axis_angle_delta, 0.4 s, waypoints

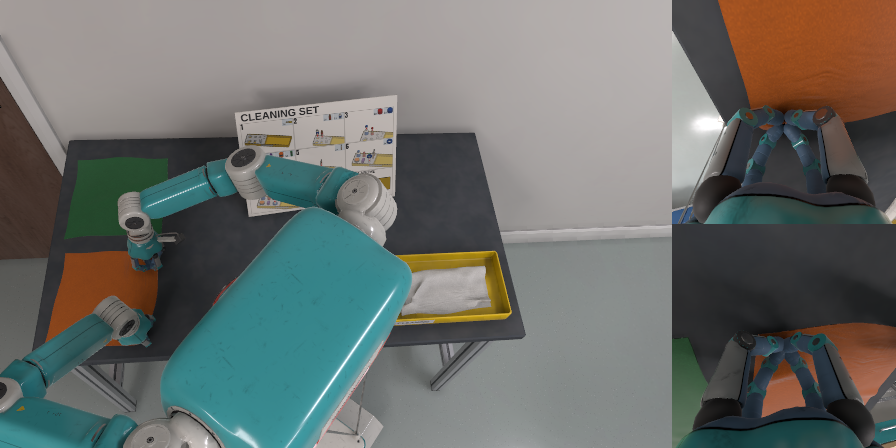R 486 -39 811, -11 14 -98, 10 99 13, 0, tips 0 -7 118, 5 0 117, 0 6 118, -5 0 117. L 380 106 811, 9 -15 -98, 97 -23 13, 6, tips 0 10 120, 9 0 119, 0 -9 120, -9 0 119. Base. Camera -169 248 2167, 22 -44 -87, -82 -57 8

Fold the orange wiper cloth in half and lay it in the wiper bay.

right position: 0.4 -0.1 -0.1; gripper: 0.7; thumb: 0.0 -0.4 0.6; index: 0.4 0.0 0.6; middle: 0.0 0.2 0.5; ring: -0.4 0.0 0.6
left position: 0.1 0.3 -0.1; rotation: -0.56 -0.57 -0.60 0.1; gripper: 0.0; thumb: 0.0 -1.5 -0.8; index: -2.1 0.0 -1.3; middle: 0.0 2.1 -1.4; ring: 2.1 0.0 -1.3
base: 0.0 0.0 0.0
